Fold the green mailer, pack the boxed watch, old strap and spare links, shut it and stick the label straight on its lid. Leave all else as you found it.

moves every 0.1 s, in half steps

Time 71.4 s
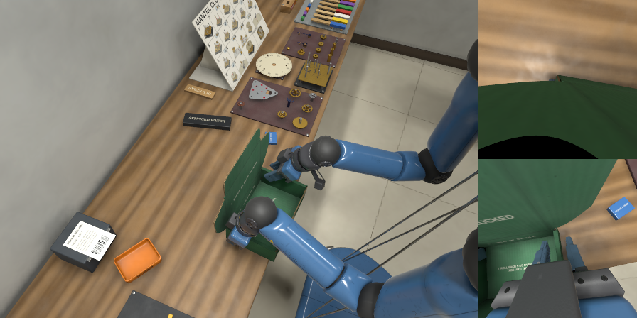C554 R530730403449582525544500590034e637702391 L502744354472595514545500589013e581701298

R503458501497500493500 L471504513503496503500
L446504521501494504500
L436504522501492504500
L434504523501492502500
L434504523501494502500
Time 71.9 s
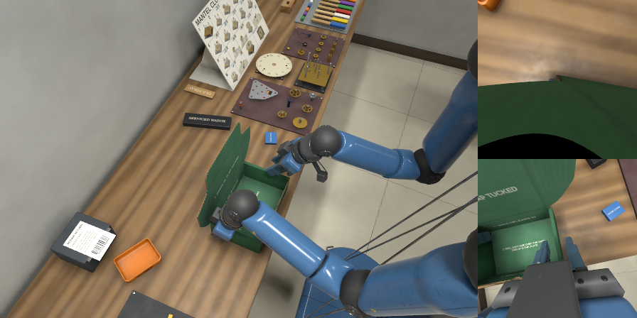C554 R531725403452584524544500590034e634702390 L490744359471595513540500592013e570698305

L439504521501494502521
L464504512
L486504503501498502500
hold
hold
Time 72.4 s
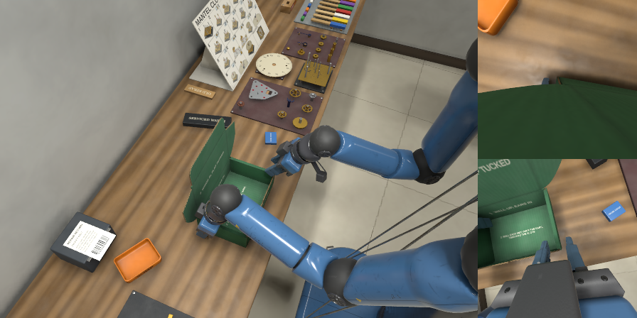C554 R530725403452584524544500590034e634702390 L481745362471595512537500593034e564696309

hold
L503496501501500502500
L504482500
L506464498501500504500
L510446494504500509500
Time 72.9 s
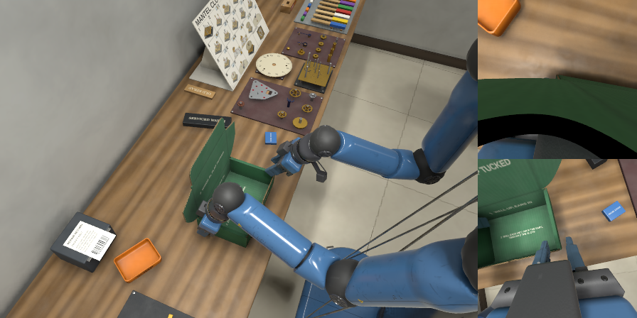C554 R530725403452584524544500590034e634702390 L482740362469594513537500593034e565696309

L516436492504500511500
L521434492504500511500
L519438493504500511500
L511464496503500507500
L502488499
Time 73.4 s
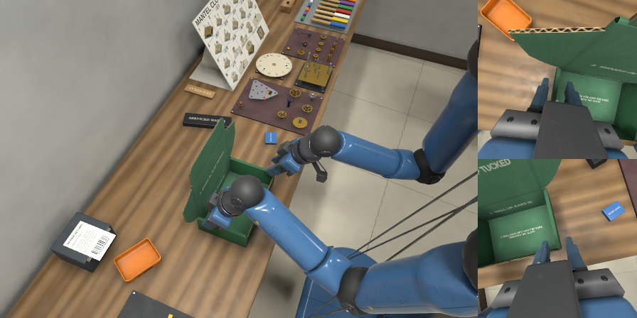C554 R531725403452584524544500590034e634702390 L486725360460590517537500593034e571698306

hold
hold
hold
hold
L502500499
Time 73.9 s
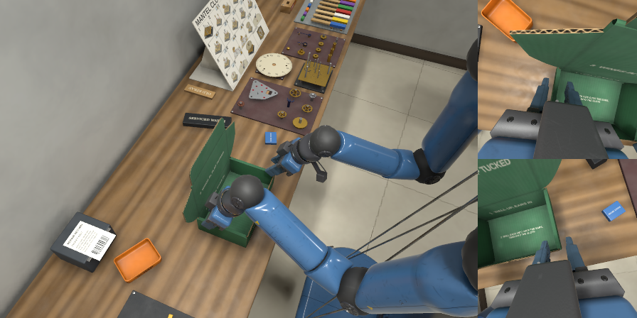C554 R531725403452584524544500590034e634702390 L486724360460590517537500593034e571698306

R499498498 L503498497
L503498497
R500498500
hold
hold
R520494514499498496500 L523498476500514500500
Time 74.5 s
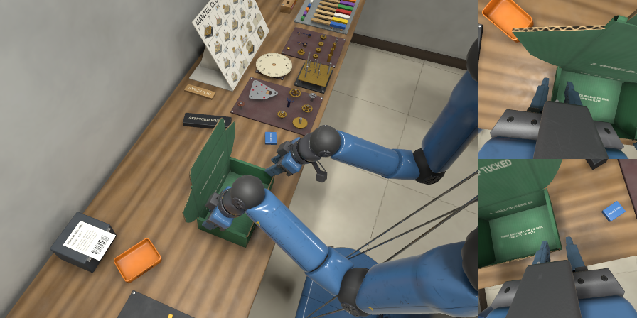C554 R531724404452585523544500590034e634702390 L487724359460590517539500592034e571698305

R540490527496498491500 L544496453500528500500
R548488531495498491500 L552492446501532502500
R545488528497498493500 L554492445501532502500
R526494518498500494500 L554496445502532499500
L550496447502532499500
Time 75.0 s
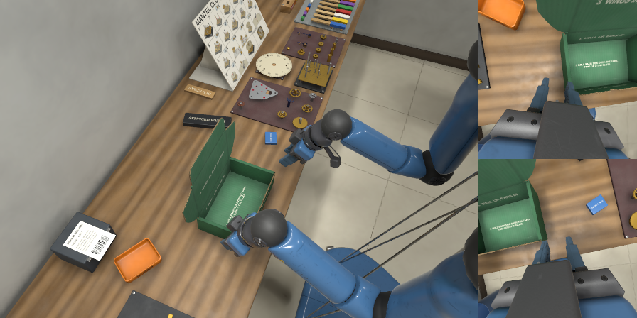C554 R541722410458588520543501590034e638702389 L502723344467589530565499576034e585702293

R500500500 L548496447500530500500
R500500500 L547496450500528500500
L529498470500518500500
hold
L500500500
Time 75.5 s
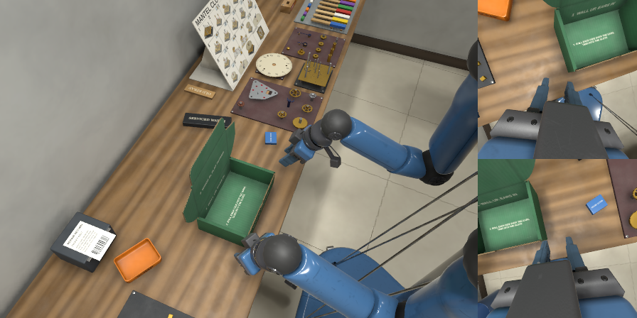C554 R541722410458588520543500590034e638702389 L510722335472589535577499564034e595702289

hold
hold
hold
R500496500 L502496499
R500484500e500486500 L500486500e500486500
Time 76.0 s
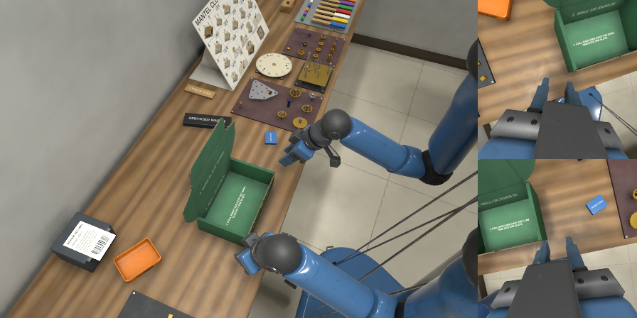C554 R541721410458588520543500590034e638702389 L510721335472589535577499564034e595702289

R500470500e502470499 L500470500e500470500
R500460500e500460500 L500458500e498460501
R502450499e498460501 L500450500e496460501
R500450500e496460501 L500452500e496460501
R500458500e500460500 L502460499e500460500
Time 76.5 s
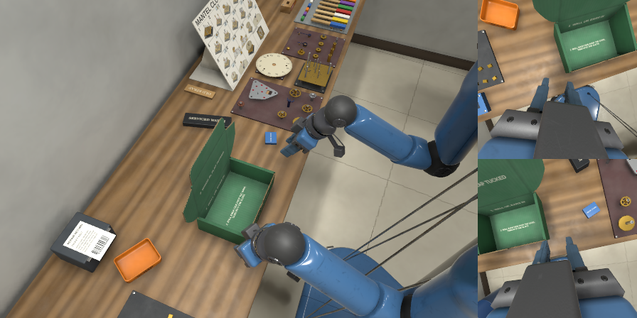C554 R541709410458588520543500590034e637692390 L510709335472589535577499564034e594692289

R500460500e500460500 L500460500e500460500
R500460500e500460500 L500460500e500460500
R500460500e500460500 L500460500e500460500
R500462500e502460499 L500462500e502460499
R500462500e502460499 L500462500e500460500
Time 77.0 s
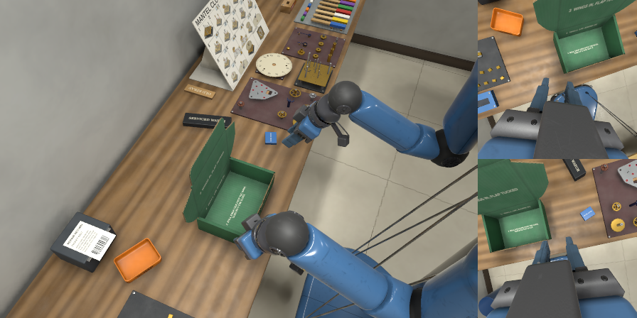C554 R541699410458588520543500590034e637681390 L510699335472589535577499564034e594681289

R500464500e502460499 L502464499e502460499
R500472500e506460500 L502472499e506460498
Re506476500 Le504476499
L500498500
hold
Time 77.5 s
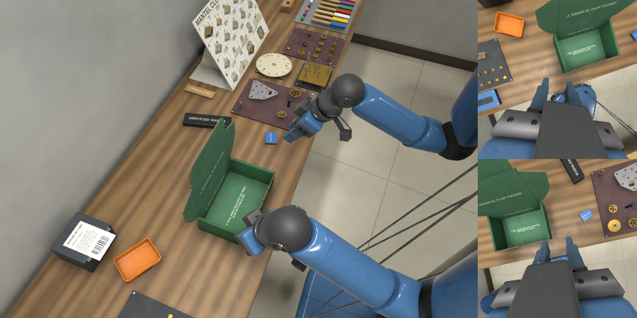C554 R541693410458588520543500590034e638673389 L510693335472589535577499564034e595673289

R500496500
hold
hold
B501495503
B504485510
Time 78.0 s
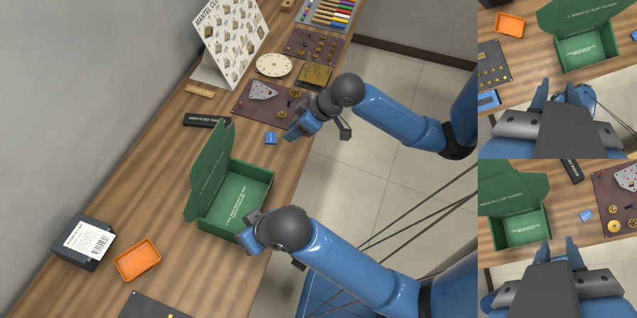C554 R540693410458588520542500591034e638673390 L510693335472589535576499565034e595674289

B508473519
B512462527
R500504513 B516452533
B518446537
B519443540
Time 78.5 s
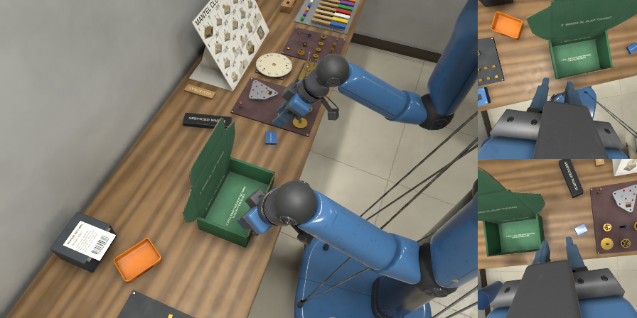C554 R532693426455588514531500595034e633673414 L511693348468589531568499573034e601674309

B520443541
B519444540
B517449537
B515455533
B512464526
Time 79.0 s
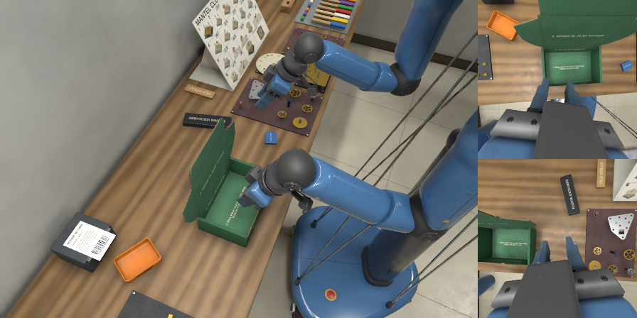C554 R521693440454588508518500598034e621673445 L511693360464589526558499582034e604674337

B508474519
B504486510
hold
hold
hold
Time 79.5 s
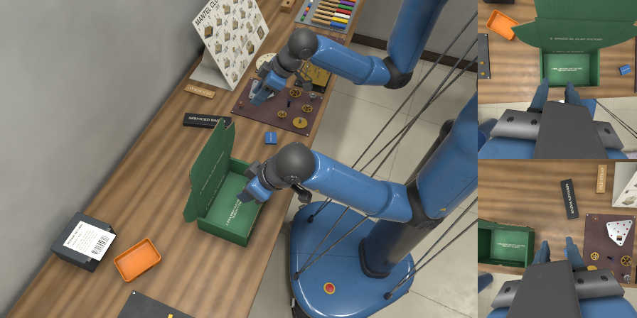C554 R518693444454588507515500599034e617673452 L510693363463589525555499584034e605674343

hold
hold
hold
R475526522500500496536 L511518545500516500526 B500500500
R454550535500498494500 L526536582500532500500
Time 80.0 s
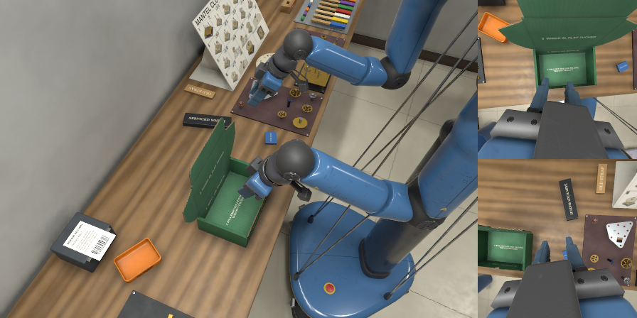C554 R514697447456589506515500599034e616673452 L512696370465589528562499579034e606674343

R446556538499498492500 L530544592500538500500
R446556538499498492500 L530544594502538502500
R447558542499498492500 L529542598502538500500
R447558544497498492500 L531542600502538500500
R447556544497498492500 L531542600502538500500
